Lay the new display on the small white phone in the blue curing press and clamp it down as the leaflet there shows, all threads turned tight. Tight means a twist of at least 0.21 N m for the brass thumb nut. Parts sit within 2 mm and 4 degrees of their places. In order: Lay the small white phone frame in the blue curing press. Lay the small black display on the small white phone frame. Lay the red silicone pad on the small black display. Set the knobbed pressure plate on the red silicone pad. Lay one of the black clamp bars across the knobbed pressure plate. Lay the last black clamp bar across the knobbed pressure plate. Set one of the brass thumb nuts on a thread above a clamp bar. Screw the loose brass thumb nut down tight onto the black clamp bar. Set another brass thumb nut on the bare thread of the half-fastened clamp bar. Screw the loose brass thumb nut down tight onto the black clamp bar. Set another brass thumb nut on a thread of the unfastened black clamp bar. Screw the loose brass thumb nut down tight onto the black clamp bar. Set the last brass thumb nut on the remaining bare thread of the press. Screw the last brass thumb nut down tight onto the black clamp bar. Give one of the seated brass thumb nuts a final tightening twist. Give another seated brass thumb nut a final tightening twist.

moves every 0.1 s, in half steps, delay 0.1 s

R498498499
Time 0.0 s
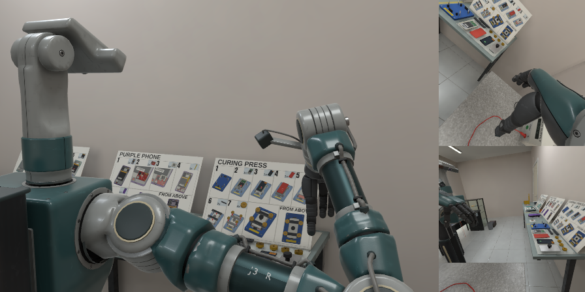C508 R547563460500600500530500595096t515488623i521606624m504606625r487607622l472604602e547569375

R498496499
R496484499e499490497
R496470499e497474497
R496456501e497460497
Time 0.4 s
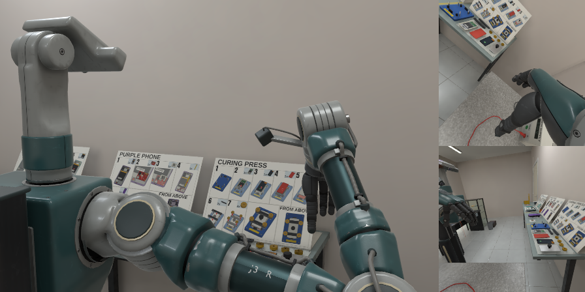C508 R547560460500600500530500595096t515488623i521606624m504606625r487607622l472604602e547566376

R496446501e498452499
R498438499e501448503
R498444499e500450500
R498450499e499454497
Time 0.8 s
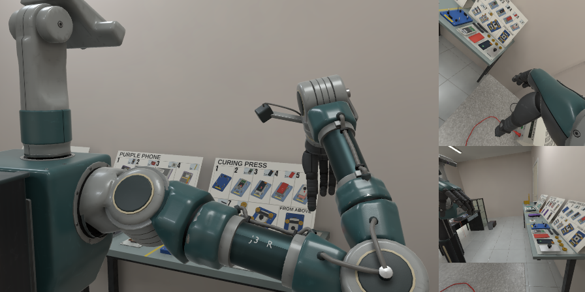C508 R547549460500600501530500595096t515488623i521606624m504606625r487607622l472604602e548556376

R496454499e499458497
R496454499e498460499
R496456499e499460497
R497460501e497464497
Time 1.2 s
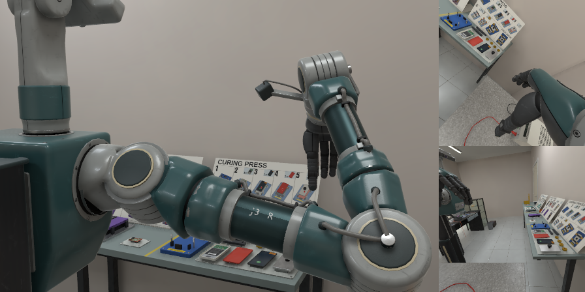C508 R547540460500600500530500595096t515488623i521606624m504606625r487607622l472604602e548546376

R498458499e499462497
R496458499e499464497
R496464499e497468497
R496470501e494470494
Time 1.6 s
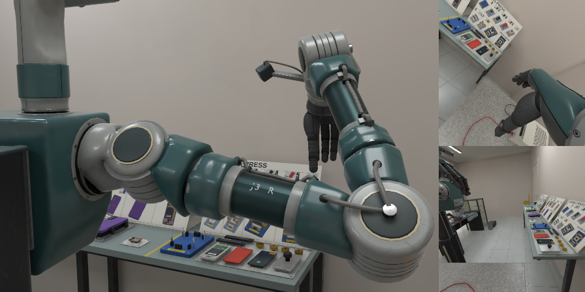C508 R547532460500600500530500595096t515488623i521606624m504606625r487607622l472604602e548539376

R497482501e494478494
R496494499
hold
hold
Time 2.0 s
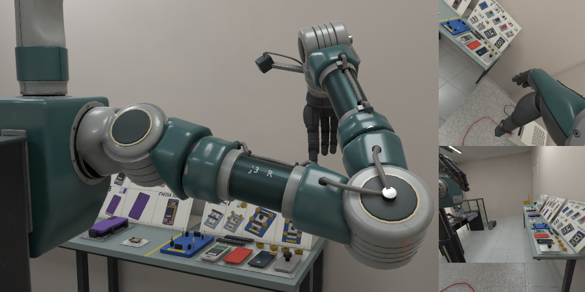C508 R547530460500600500530500595096t515488623i521606624m504606625r487607622l472604602e547536375

hold
hold
B502501499
B507504498
B515509495
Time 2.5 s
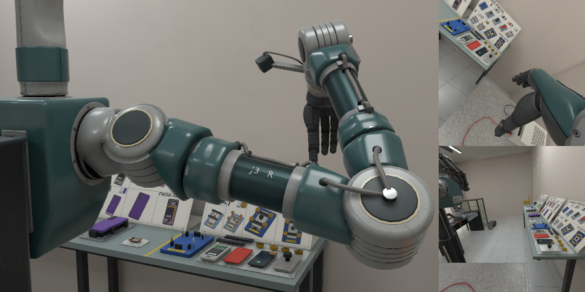C508 R547530460500600501530500595096t515488623i521606624m504606625r487607622l472604602e547536376

B523515493
B531519491
B537523489
B543527487
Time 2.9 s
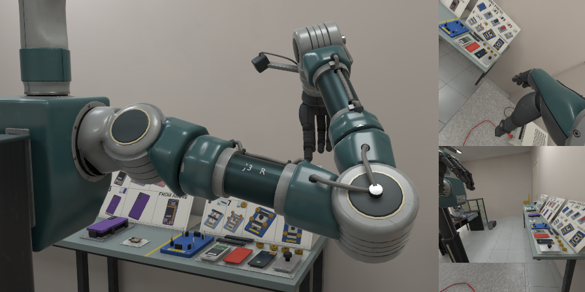C508 R545529468500600501532499595096t515488623i521606624m504606625r487607622l472604602e543535386

B549530485
B554532483
B557534482
B559536481
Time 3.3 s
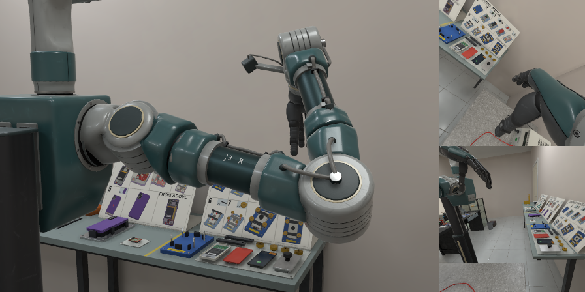C508 R542530486500600501536499593096t515488623i521606624m504606625r487607622l472604602e536536405

B562538481
B563538480
B563538481
B561537481
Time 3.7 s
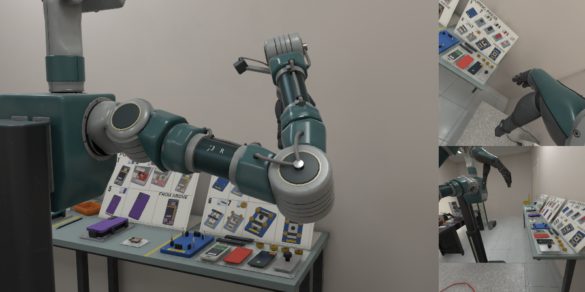C508 R539530509500600500541500591096t515488623i521606624m504606625r487607622l472604602e529536428

B559536482
B556534482
B553532483
B548529485
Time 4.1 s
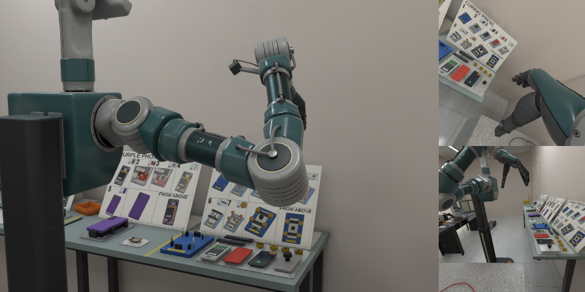C508 R538530530500600500546500589096t515488623i521606624m504606625r487607622l472604602e523536449

B542526487
B535522489
B529518491
B522514493
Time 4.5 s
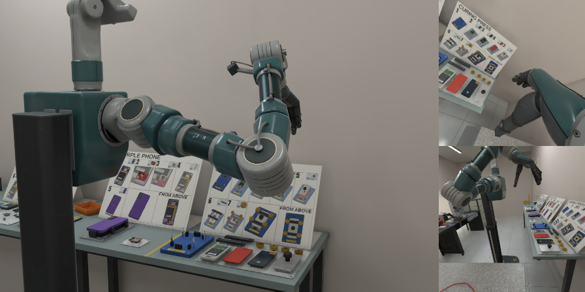C508 R538530545500600500549500587096t515488623i521606624m504606625r487607622l472604602e520536463

B514509496
hold
hold
hold
